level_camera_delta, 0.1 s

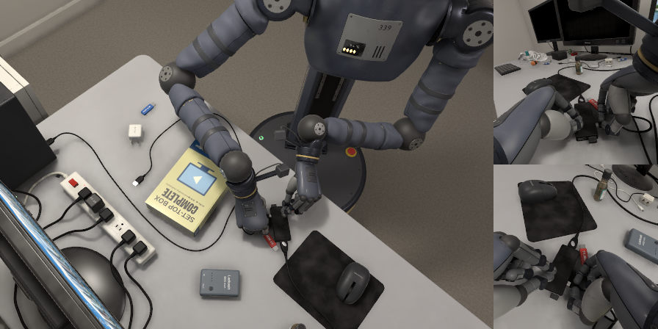R 122 1027 399, 31 90 29, 12 27 -96, 0, tips 17 35 107, 19 55 109, 6 45 63, -10 43 56, -22 41 51. L 171 1000 409, -42 82 -40, -34 27 90, 0, tips 15 -45 124, 17 -55 126, 7 -44 67, -10 -42 60, -22 -40 54. Base. Camera 1028, 6 88 48, 100 -7 0

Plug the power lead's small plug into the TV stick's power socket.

R500501500500500500500t501504498i501496498m500500502r500499502l501500502 L500502502484492497500t501494498i501510497m500500500r500500499l500500500 B500500500
